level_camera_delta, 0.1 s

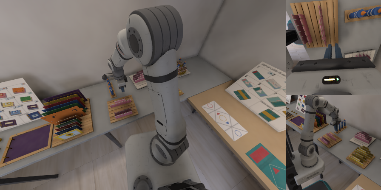R -151 540 465, 0 100 1, -37 -1 93, 10. Camera 1482, 0 79 61, 100 0 0

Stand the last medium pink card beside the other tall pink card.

R480512456499502500499
